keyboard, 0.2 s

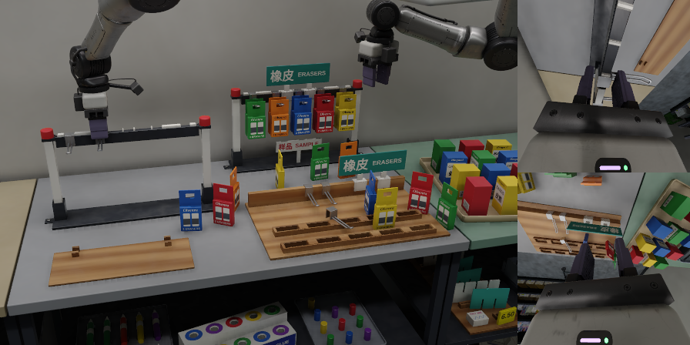R 313 425 1469, -1 100 0, 85 1 53, 36. L -385 499 1281, 0 100 0, 24 0 -97, 31. Base. Camera 1583, 0 43 90, 100 0 0

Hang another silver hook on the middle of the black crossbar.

L> d13 r20 w2
